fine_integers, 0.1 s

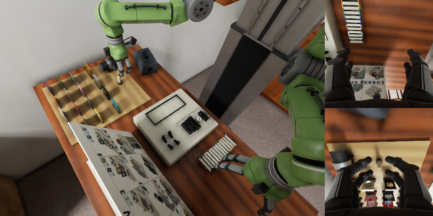R 398 -332 86, -1 0 -100, 0 100 0, 30, tips 18 -23 146, 18 23 147, -18 23 147, -18 -23 147. L 382 305 151, 0 0 -100, -1 100 0, 126, tips 18 74 147, 18 -74 147, -18 -74 147, -18 74 147. Base. Camera 628 192 623, -39 -38 -83, -78 63 8
39802,-33236,8597,-1,-31364,-12,2998,1842,-2305,14640,1842,2293,14669,-1842,2293,14669,-1842,-2298,14669,38234,30484,15097,107,-31396,0,12610,1842,7401,14657,1842,-7409,14653,-1842,-7408,14653,-1842,7408,14653,0,0,0

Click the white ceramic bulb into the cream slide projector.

39924,-33189,6333,4,-31412,7,3011,1842,-2305,14636,1842,2267,14695,-1842,2267,14695,-1842,-2284,14697,38246,30476,15091,107,-31394,-1,12610,1842,7401,14657,1842,-7409,14653,-1842,-7409,14653,-1842,7409,14653,-9,0,1
